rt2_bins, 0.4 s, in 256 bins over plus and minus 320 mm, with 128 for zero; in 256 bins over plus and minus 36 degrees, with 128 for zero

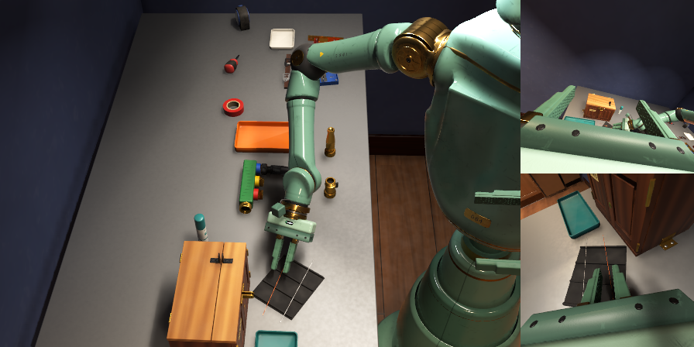R 408 -335 43, 72 25 -65, 32 -95 0, 19. L 417 89 536, 49 -87 -12, -86 -50 10, 110. Camera 1100 267 1388, -49 -46 -74, -64 76 -5

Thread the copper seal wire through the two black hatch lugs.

0 134 130 121 128 128 128 210 128 128 128 128 128 128 0
